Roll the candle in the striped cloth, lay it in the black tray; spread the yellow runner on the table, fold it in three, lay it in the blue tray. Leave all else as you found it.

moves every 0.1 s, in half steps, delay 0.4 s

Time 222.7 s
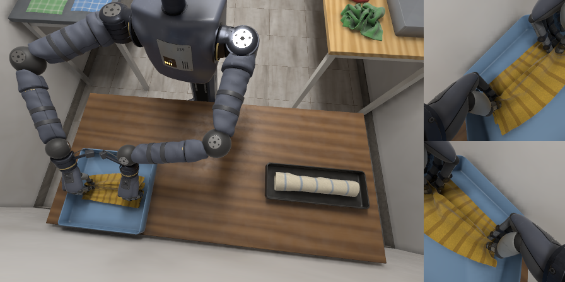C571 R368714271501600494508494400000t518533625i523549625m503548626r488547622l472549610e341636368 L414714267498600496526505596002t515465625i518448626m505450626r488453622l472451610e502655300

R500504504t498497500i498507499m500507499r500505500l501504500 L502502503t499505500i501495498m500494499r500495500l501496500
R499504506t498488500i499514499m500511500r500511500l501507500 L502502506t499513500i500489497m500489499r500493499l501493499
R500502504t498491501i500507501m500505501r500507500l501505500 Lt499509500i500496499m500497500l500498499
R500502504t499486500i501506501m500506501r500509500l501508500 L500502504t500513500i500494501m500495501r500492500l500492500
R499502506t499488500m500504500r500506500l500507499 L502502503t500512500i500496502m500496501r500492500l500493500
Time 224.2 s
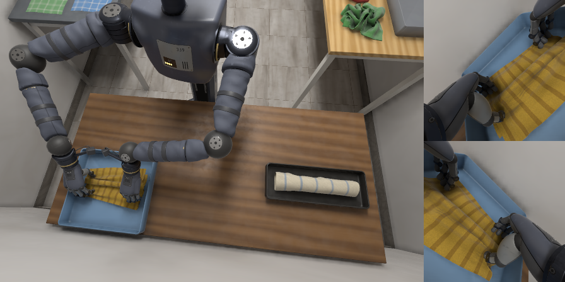C571 R367715275501600495508495400052t516511623i521577626m504578625r487578621l473580609e340636371 L415715270499600495526505596052t515489624i521423626m504423625r487422622l473420609e503656300

R497506507 L502504503
Rt497493500i500505500m500505500r500505500l500503500 L502504503t498507500i500495500m500495500r500495500l500496500
R496506505l500502500 L502506503t498506500l500497499
R497506507t497493500i500505500m500505500r500505500l500503500e499494503 L502506503t497508500i500495500m500495500r500495500l500496499e503496498
Rl500503499e500494500 L503506505500500500500
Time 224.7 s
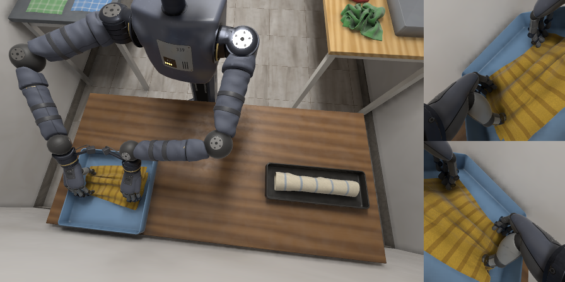C571 R367715276501600495508495400065t516504624i521584626m504585625r487585621l473586609e339636372 L415715272499600495526505596064t516495624i521416626m504416625r487415622l473412609e503656300

R498504504t497493499i500505500m500505500r500505500l500506498 Lt497507499i500495500m500495500r500495500l499494498
R496504505 L504506502t497506499m500496500
R496504505 L502504503t496504499
L502504503
R497504502t496499500 Lt497500500m500501500r500502500l500502501
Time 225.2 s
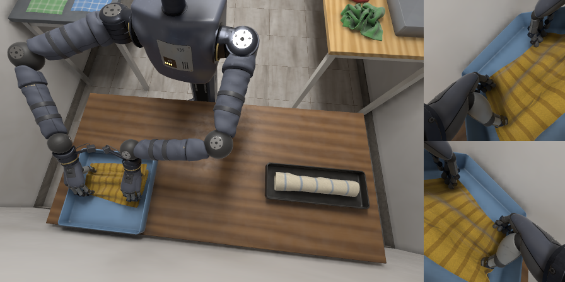C571 R367715277501600495508495400077t516498624i521591626m504591625r487591621l473591608e339635372 L415715273499600496526505596078t516502624i521409626m504409625r487409622l473409608e503655300

Lt498493501i500502500m500502500r500505500l500504502
Rt495500500 Lt499488502i499504501m500503500
Rt497502500m500499500r500497500l500498501 Lt499488501i499504500r500503500
Rt499507501i500498500m500498500r500495500l500495502 Lt499491501i500502500r500502500l500501501
Rt500511501i500496500m500497500r500495500 L502506496t499495500
